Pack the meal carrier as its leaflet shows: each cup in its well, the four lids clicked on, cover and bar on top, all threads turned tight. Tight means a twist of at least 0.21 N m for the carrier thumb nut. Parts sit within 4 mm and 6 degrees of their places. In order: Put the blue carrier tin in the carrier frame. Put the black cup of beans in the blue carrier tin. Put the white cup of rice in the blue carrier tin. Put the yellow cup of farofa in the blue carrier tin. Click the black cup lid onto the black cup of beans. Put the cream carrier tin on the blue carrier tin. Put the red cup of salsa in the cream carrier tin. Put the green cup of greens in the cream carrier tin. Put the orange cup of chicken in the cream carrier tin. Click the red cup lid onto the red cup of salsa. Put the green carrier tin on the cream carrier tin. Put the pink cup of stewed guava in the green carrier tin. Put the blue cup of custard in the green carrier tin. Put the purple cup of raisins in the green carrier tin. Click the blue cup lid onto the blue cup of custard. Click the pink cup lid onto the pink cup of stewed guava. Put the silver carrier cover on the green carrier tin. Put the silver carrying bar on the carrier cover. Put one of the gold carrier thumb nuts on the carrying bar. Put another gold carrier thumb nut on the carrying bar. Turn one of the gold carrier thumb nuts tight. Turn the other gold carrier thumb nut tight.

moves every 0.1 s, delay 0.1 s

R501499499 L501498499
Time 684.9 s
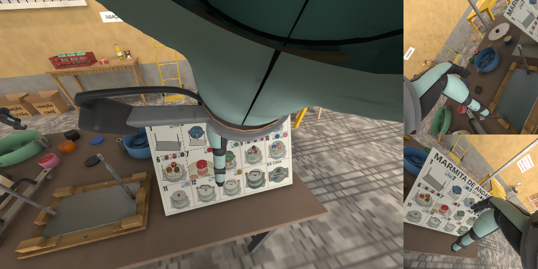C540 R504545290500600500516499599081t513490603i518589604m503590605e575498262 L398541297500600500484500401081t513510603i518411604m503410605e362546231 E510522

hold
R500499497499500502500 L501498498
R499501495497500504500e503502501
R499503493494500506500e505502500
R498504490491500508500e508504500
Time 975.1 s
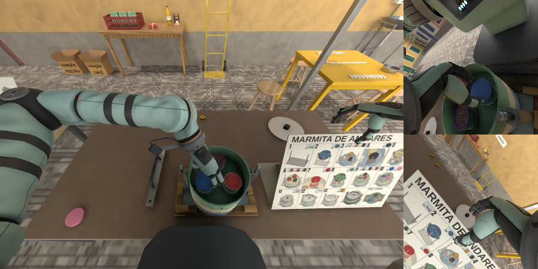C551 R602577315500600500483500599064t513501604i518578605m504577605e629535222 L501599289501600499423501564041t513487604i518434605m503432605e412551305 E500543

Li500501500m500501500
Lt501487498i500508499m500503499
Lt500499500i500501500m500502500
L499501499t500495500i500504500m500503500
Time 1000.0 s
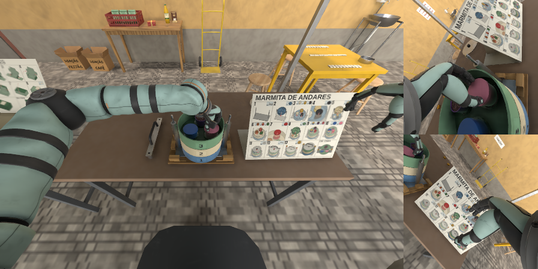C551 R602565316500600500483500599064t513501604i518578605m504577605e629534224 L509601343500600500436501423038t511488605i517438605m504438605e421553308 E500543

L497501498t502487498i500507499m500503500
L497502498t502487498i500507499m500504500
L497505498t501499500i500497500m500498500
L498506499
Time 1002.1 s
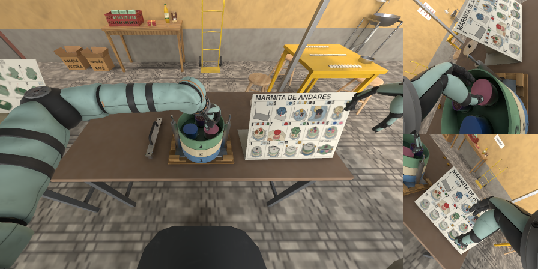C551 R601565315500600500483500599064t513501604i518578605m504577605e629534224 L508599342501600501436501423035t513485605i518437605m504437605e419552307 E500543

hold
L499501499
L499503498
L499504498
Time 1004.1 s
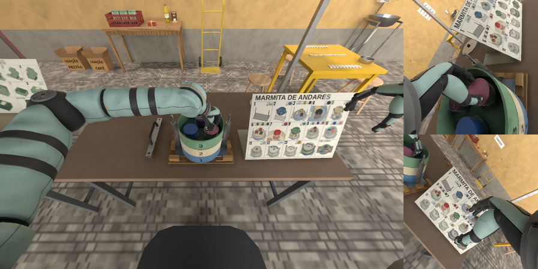C551 R602565316500600500483500599064t513501604i518578605m504577605e629534224 L508603342501600501436501423035t513485604i518437605m504437605e420554308 E500543

hold
hold
hold
hold
R499493500t500506500i500493500m500494500 L498499500t499500500i500498499m499498500
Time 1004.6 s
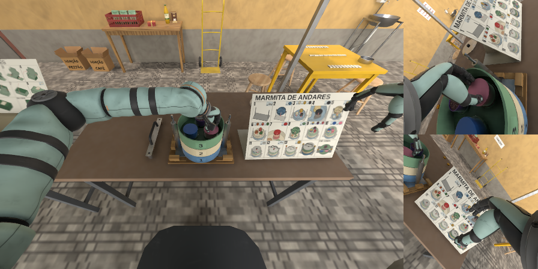C551 R602565316500600500483500599064t513501604i518578605m504577605e629534225 L508602342501600501436501423034t513485604i517438606m504438605e420554308 E500543

R499487500t500511500m500489500 L498490499i500497499m499497500
R499480499i500494500m500495500 L495474498500499500500t500501500
R498474498t500504500i500494500m500495500 L489461496500498500500i500499500m500499500
R498477497t500499500i500499500m500499500 L475460492500496500500
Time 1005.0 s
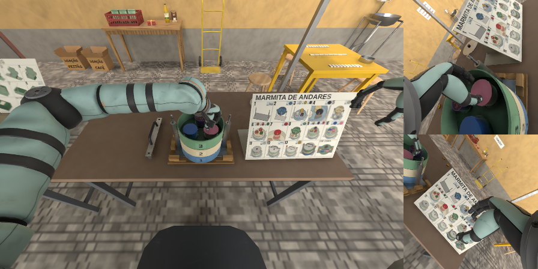C551 R602560315500600500483500599049t513509605i518571605m504569605e629533224 L507597342500600500436501423037t512485604i517435605m503435605e419550306 E500543

R499484497t500506499i500494500m500496499 L461467490500495500500m501501500
R499491498t500501500i500498500m500498500 L453473489500493500500t500501500
Rt500506500i500495500m500498500 L450478489500493500500
Rt500499500i500500501m500500501 L449481489499493501500
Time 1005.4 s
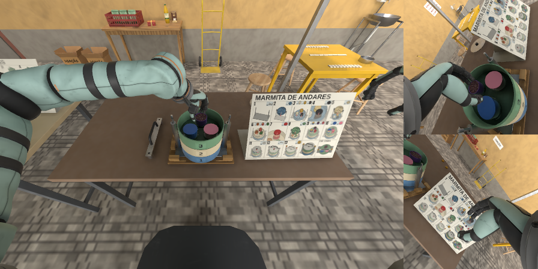C551 R602553315500600500483500599041t513513604i518566605m504567605e629532226 L493583338501600501442502418037t512485604i517435605m503436605e406540301 E500543

Ri500501500 L449484488499493501500
Rt500498500 L449484487499494500500
L448484487499494500500
L447485488499494501500
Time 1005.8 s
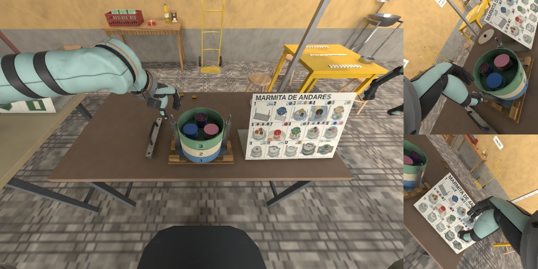C551 R602553315500600500483500599042t513512604i518566605m504567606e629532226 L471576334501600501451502413038t512486604i517435605m504436605e388535287 E500543

L448484488499494501500
L448484488499494501500
L448485488499494501500
L448485488499494500500
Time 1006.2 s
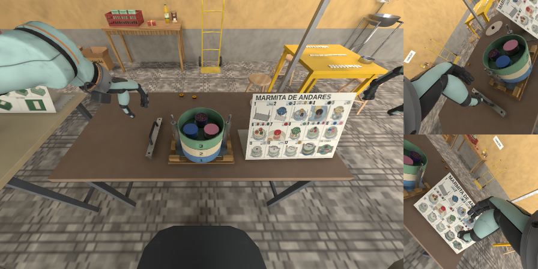C551 R602553315500600500483500599042t513512604i518567605m504567606e629532226 L449569329501600501459501409038t512486604i517435605m504436605e375531268 E500543

L448484488499494500500
L448484488499494501500
L448485488500494501500
L448487488500493500500
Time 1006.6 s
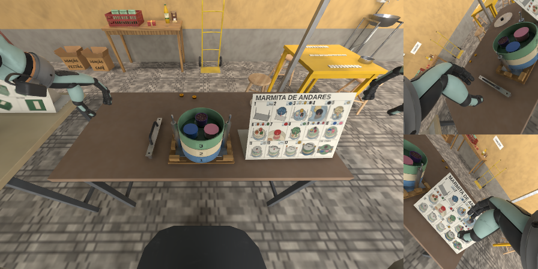C551 R602553315500600500483500599042t513512604i518567605m504567606e629532226 L426563324501600501467501406038t512486604i517435605m504436605e369528247 E500543

L448489488499492500500
L451496488499493501500
L457502490500494501500
L472507493500495501500e501502485
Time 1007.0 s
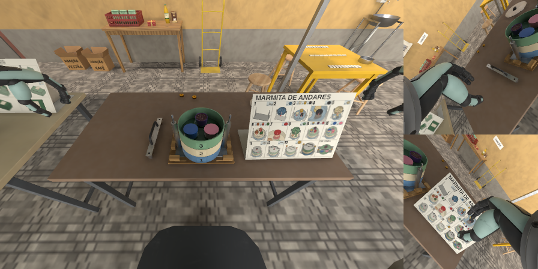C551 R602553316500600500483500599042t513512604i518567605m504567606e629532227 L404559319501600500477500403038t512486604i517435605m504436605e369526230 E500543

L487510496
R500499500 L496506499
L499501499
L500499499500499500500
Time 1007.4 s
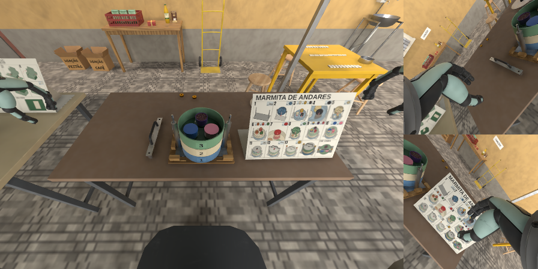C551 R602553316500600500483500599042t513512604i518567605m504567606e629532227 L396563317500600500482500402038t512486604i517435605m504436605e369526225 E500543

hold
hold
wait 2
L501499499
R501499499
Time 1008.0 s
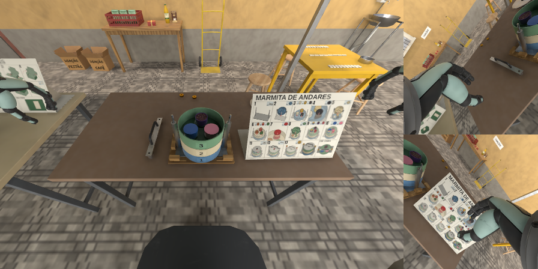C551 R602553316500600500483500599042t513512604i518567605m504567606e629532227 L396563317500600500482500402038t512486604i517435605m504436605e369526225 E500543

hold
hold
hold
B502498500
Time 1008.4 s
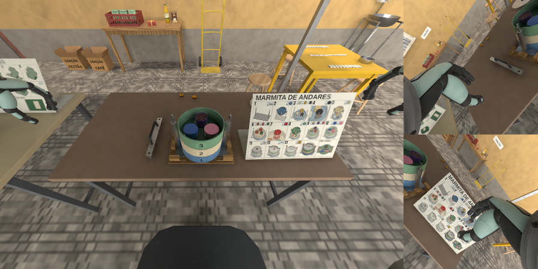C551 R602553316500600500483500599042t513512604i518567605m504567606e629532227 L396563317500600500482500402038t512486604i517435605m504436605e369526225 E500543

B510493500
B520486500
B530480500
B538474500
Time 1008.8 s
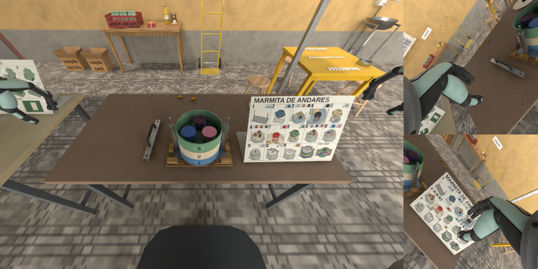C550 R602553316501600501483499599042t513512604i518567605m504567606e629532227 L396563318501600501482501402038t512486604i517435605m504436605e369527226 E500543

B545469500
B549466501
B551464501
B550465500
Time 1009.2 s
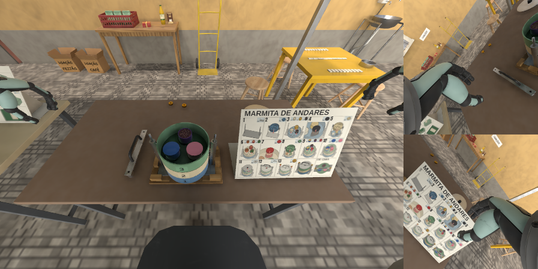C551 R602553316500600500483500599042t513512604i518567605m504567606e627532224 L396563318500600500482500402038t512486604i517435605m504436605e367526222 E500543

B547467500
B542470500
B536475500
B528481500
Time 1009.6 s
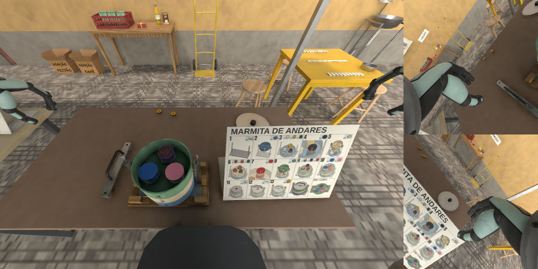C551 R602554315500600500483500599042t513512604i518567605m504567606e627532223 L396563317500600500482500402038t512486604i517435605m504436605e367526221 E500543

B518488500
B507495500
hold
hold
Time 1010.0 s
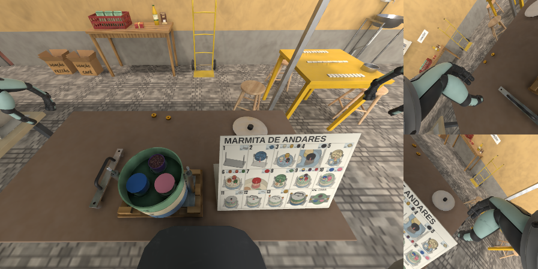C551 R602554315500600500483500599042t513512604i518567605m504567606e628532224 L395563316500600500482500402038t512486604i517435605m504436605e368526222 E500543

hold
hold
hold
hold
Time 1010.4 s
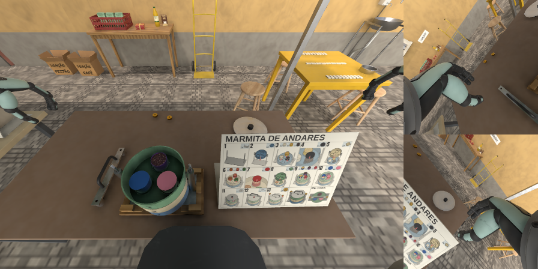C551 R602553316500600500483500599042t513512604i518567605m504567606e629532227 L396563318500600500482500402038t512486604i517435605m504436605e369526225 E500543

hold
hold
hold
hold
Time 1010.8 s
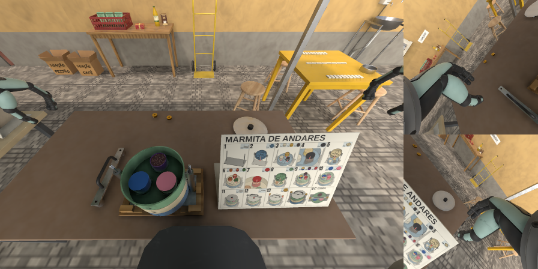C551 R602553316500600500483500599042t513512604i518567605m504567606e629532227 L396563317500600500482500402038t512486604i517435605m504436605e369526225 E500543

R501506501e498499499 L500506501e503499501
R501515502e495501497 L500515501499500500500e506501500
R500521501499500500500e493505496 L500521500e509505499
R499523500e491506495 L500523500e511506498
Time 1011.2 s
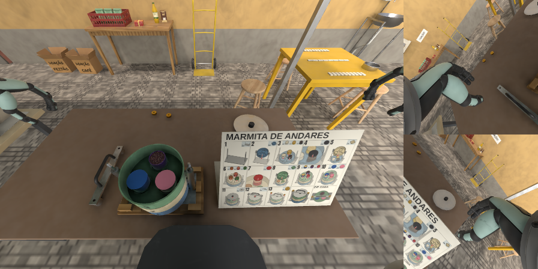C552 R602554314500600500483500599042t513512604i518567605m504567606e628528224 L396564316500600499482499402038t512486604i517435605m504436605e370522223 E500543

R499522498e489505493 L500522499e512505497
R500516497e488504493 L500517498e513505496
R500508496501500500500e487501493 L500508496501500500500e512506496
R500500496e489496494 L500499496e508501496
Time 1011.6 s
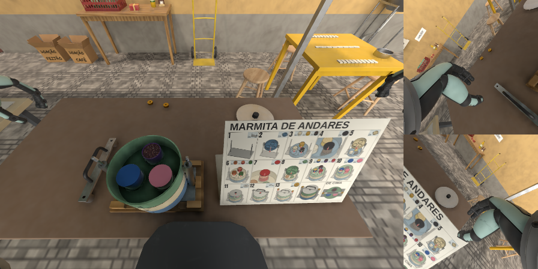C555 R602552307500600499483501599042t513512604i518567605m504567606e623518214 L396562309500600499482499402038t512486604i517435605m504436605e376513215 E500543

R500496497501500500500e495495497
hold
hold
hold
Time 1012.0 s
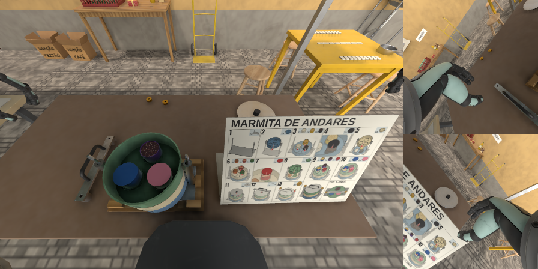C555 R602550306500600500483500599042t513512604i518567605m504567606e620515212 L396559308500600500482500402038t512486604i517435605m504436605e378511213 E500543

R498500506499502500500
R495500513499506500500
R491500524498510500500
R486500534497513500500
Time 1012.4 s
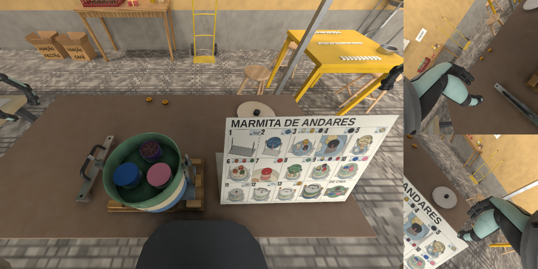C555 R600550310500600499489501599042t513512604i518567605m504567606e621515216 L396559308500600500482500402038t512486604i517435605m504436605e378511213 E500543

R484501540497516501500
R485501543498519501500e513558583
R485500544498519500500e496546582
R481499544498518499500
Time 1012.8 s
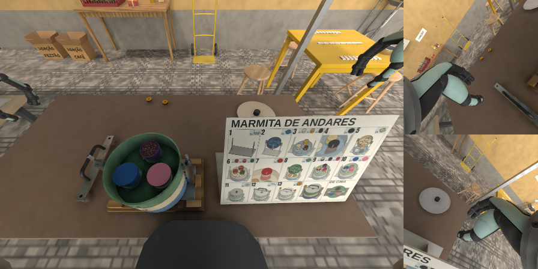C555 R594550328497600494514507599042t513512604i518567605m504567606e628531244 L396559308500600500482500402038t512486604i517435605m504436605e378511213 E500543

R480498541498517499500
R482498537498516499500
R487499527499512499500
R493499516500507499500
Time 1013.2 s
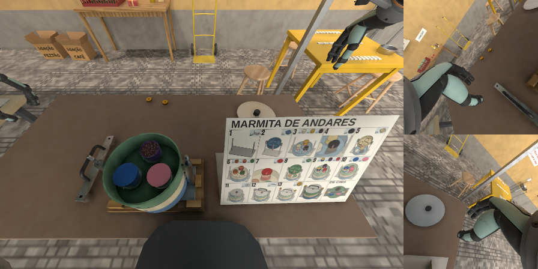C555 R587550345495599490538511592042t513512604i518567605m504567606e619538271 L396559307500600500482500402038t512486604i517435605m504436605e378511212 E500543

R497498507501503499500
hold
hold
L500499499
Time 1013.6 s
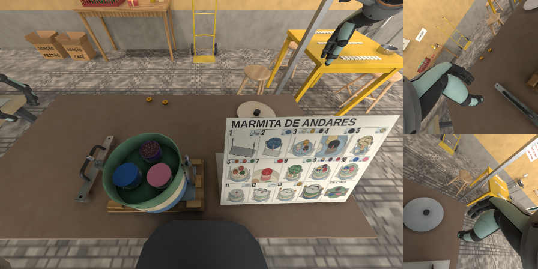C555 R585550349495599490542511590042t513512604i518567605m504567606e615537276 L396559307500600500482500402038t512486604i517435605m504436605e378511212 E500543

R500499499
R498502501499500500500
R492510504498501502500
R483520508497502504500e492501510
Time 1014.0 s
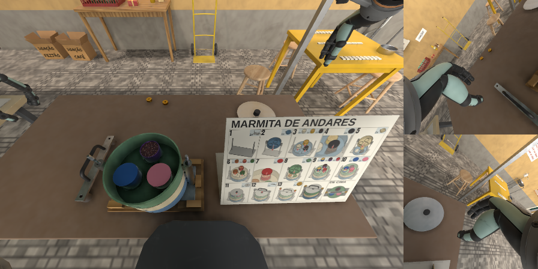C555 R584552349495599489542512590042t513512604i518567605m504567606e615537276 L396559307500600500482500402038t512486604i517435605m504436605e378511212 E500543

R475531512495503505500e488500514
R468541514494505505500e483500519
R464549514493507505500e480500520
R465554513494508504500e477498521
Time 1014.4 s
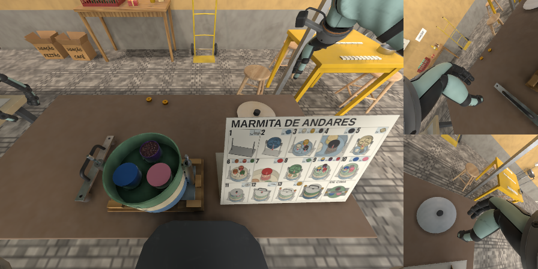C555 R572568355487597481547523586042t513512604i518567605m504567606e610538282 L396559307500600500482500402038t512486604i517435605m504436605e378511212 E500543

R469557511495510502500e475496520
R475558509497511500500e473496520
R484554509499511498500e472495518
R494549509502511496500e472494516
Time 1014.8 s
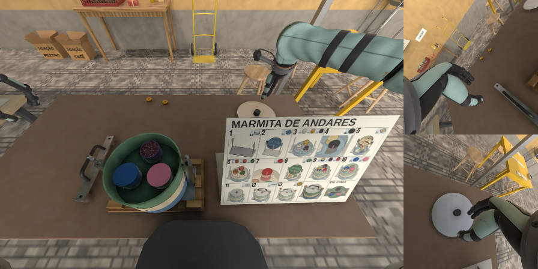C555 R559593360482595476558530576042t513512604i518567605m504567606e599536290 L396559307500600500482500402038t512486604i517435605m504436605e378511212 E500543

R503541510504511495500e472493514
R511531511506510494500e474494512
R515521511508508494500e478492508
R516513510508506495500e481492506
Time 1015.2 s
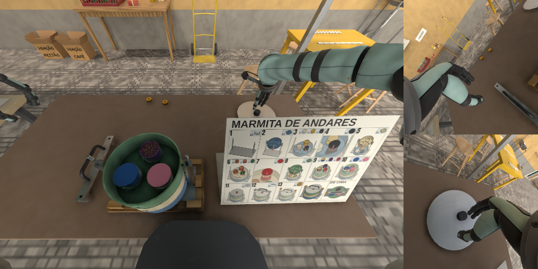C555 R561611365487598484571521567042t513512604i518567605m504567606e588533296 L396559307500600500482500402038t512486604i517435605m504436605e378511212 E500543

R515506509506505495500e484496505
R511501506505503496500e490498503
R507500502e493499503
Re497500501
